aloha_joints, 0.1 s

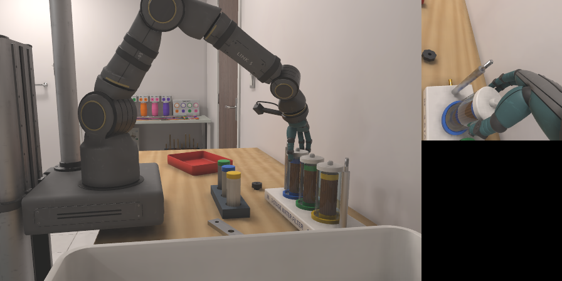R joints 31 26 26 103 31 32 -73, 534 15 146, 0 0 -100, 77 64 0, 67, tips 13 0 104, 20 79 105, 6 79 105. Torso joints 582. Base. Camera 144 -812 328, 18 97 -16, 98 -19 0
[0.537, 0.447, 0.455, 1.793, 0.546, 0.566, -1.267, 0.83, 0.013, 0.000, 0.104, 0.020, 0.079, 0.105, 0.006, 0.079, 0.105, 0.582, 0.000, 0.000, 0.000]

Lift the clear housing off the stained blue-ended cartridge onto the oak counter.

[0.537, 0.446, 0.455, 1.793, 0.546, 0.567, -1.266, 0.66, 0.013, 0.009, 0.104, 0.020, 0.071, 0.105, 0.006, 0.071, 0.105, 0.582, 0.000, 0.000, 0.000]
